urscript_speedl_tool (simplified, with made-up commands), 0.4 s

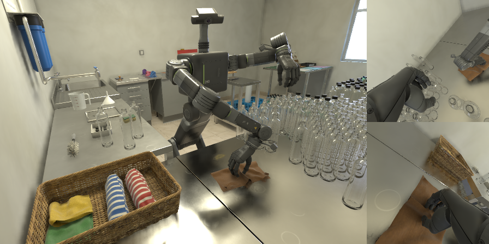R 250 591 769, -1 100 0, -94 -1 -35, 22, tips 16 32 122, 21 68 124, 4 71 124, -13 71 122, -27 73 109. L 489 212 968, 0 100 0, -17 0 99, 31, tips 15 -24 124, 21 -70 125, 4 -70 125, -12 -70 122, -28 -72 109. Base. Camera 604, -2 38 93, 100 4 0

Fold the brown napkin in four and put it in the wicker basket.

right: speedl(in_tool([0.000, 0.000, 0.000, 0.00, 0.00, 0.00]), a=5)
right: rq_move(255)
right: set_thumb([0.000, 0.001, 0.004])
right: set_index([0.000, -0.012, 0.000])
right: set_middle([0.000, -0.016, -0.002])
right: set_ring([0.000, -0.022, 0.000])
right: set_little([0.000, -0.022, 0.000])
left: speedl(in_tool([0.000, 0.000, 0.000, 0.00, 0.00, 0.00]), a=5)
left: rq_move(174)
left: set_thumb([0.000, 0.000, 0.000])
left: set_index([0.000, 0.000, 0.000])
left: set_middle([0.000, 0.000, 0.000])
left: set_ring([0.000, 0.000, 0.000])
left: set_little([0.000, 0.000, 0.000])
set_base([0.000, 0.000, 0.000])
